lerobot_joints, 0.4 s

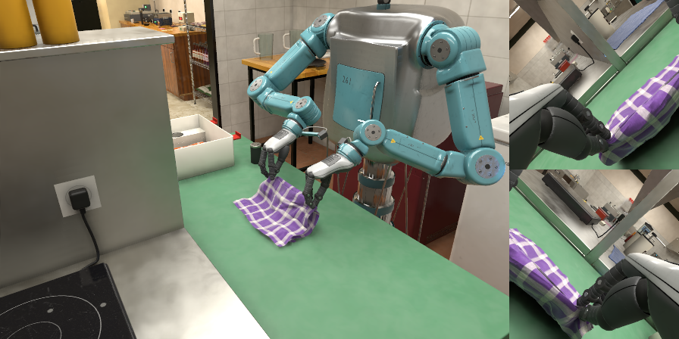R joints 52 21 -86 115 -4 -89 83, 437 -11 83, 27 3 -96, 96 10 28, 0, tips 15 39 125, 27 48 125, 5 49 125. L joints 4 30 -27 130 -3 -69 37, 435 184 85, 27 -2 -96, -96 8 -27, 0, tips 14 -39 125, 25 -47 125, 5 -51 125. Torso joints 355. Base. Camera 986 865 601, -44 -78 -44, -86 50 -3
{"right_j1.pos": 52.1, "right_j2.pos": 20.9, "right_j3.pos": -86.3, "right_j4.pos": 114.8, "right_j5.pos": -4.4, "right_j6.pos": -88.7, "right_j7.pos": 82.7, "right_grip.pos": 0, "right_thumb_x.pos": 15.4, "right_thumb_y.pos": 39.0, "right_thumb_z.pos": 124.7, "right_index_x.pos": 26.8, "right_index_y.pos": 48.0, "right_index_z.pos": 125.0, "right_middle_x.pos": 4.7, "right_middle_y.pos": 48.9, "right_middle_z.pos": 125.3, "left_j1.pos": 4.5, "left_j2.pos": 30.0, "left_j3.pos": -26.9, "left_j4.pos": 129.6, "left_j5.pos": -2.9, "left_j6.pos": -68.9, "left_j7.pos": 36.9, "left_grip.pos": 0, "left_thumb_x.pos": 14.0, "left_thumb_y.pos": -38.8, "left_thumb_z.pos": 125.1, "left_index_x.pos": 24.9, "left_index_y.pos": -46.9, "left_index_z.pos": 124.6, "left_middle_x.pos": 4.6, "left_middle_y.pos": -50.6, "left_middle_z.pos": 125.4, "t1.pos": 354.6, "forward.pos": 0.0, "left.pos": 0.0, "turn_left.pos": 0.0}

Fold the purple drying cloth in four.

{"right_j1.pos": 48.6, "right_j2.pos": 21.5, "right_j3.pos": -90.4, "right_j4.pos": 115.7, "right_j5.pos": -8.8, "right_j6.pos": -88.9, "right_j7.pos": 85.2, "right_grip.pos": 0, "right_thumb_x.pos": 17.8, "right_thumb_y.pos": 61.7, "right_thumb_z.pos": 115.7, "right_index_x.pos": 19.9, "right_index_y.pos": 36.2, "right_index_z.pos": 119.5, "right_middle_x.pos": 4.9, "right_middle_y.pos": 41.5, "right_middle_z.pos": 121.4, "left_j1.pos": -2.8, "left_j2.pos": 31.3, "left_j3.pos": -27.4, "left_j4.pos": 130.1, "left_j5.pos": -6.7, "left_j6.pos": -63.8, "left_j7.pos": 38.7, "left_grip.pos": 0, "left_thumb_x.pos": 17.3, "left_thumb_y.pos": -61.7, "left_thumb_z.pos": 116.2, "left_index_x.pos": 19.6, "left_index_y.pos": -35.4, "left_index_z.pos": 119.3, "left_middle_x.pos": 4.9, "left_middle_y.pos": -43.5, "left_middle_z.pos": 121.7, "t1.pos": 353.6, "forward.pos": 0.0, "left.pos": 0.0, "turn_left.pos": 0.0}
